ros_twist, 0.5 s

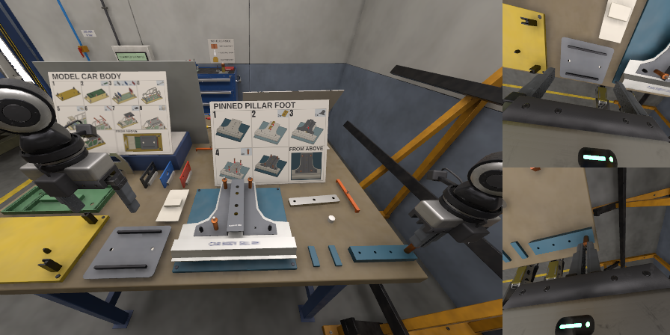R 323 -395 71, 0 0 -100, 2 -100 0, 5. L 350 310 166, 0 0 -100, 0 -100 0, 110. Base. Head 0 39. Camera 126 0 452, 78 0 -63, 0 -100 0

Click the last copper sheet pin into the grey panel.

right_twist: {linear: {x: 0.009, y: 0.068, z: 0.163}, angular: {x: 0.00, y: 0.00, z: 0.00}}
right_gripper: {position: 0.000}
left_twist: {linear: {x: 0.000, y: 0.000, z: 0.000}, angular: {x: 0.00, y: 0.00, z: 0.00}}
left_gripper: {position: 0.110}
cmd_vel: {linear: {x: 0.000, y: 0.000}, angular: {z: 0.000}}
head: {pan: 0.00, tilt: 0.00}
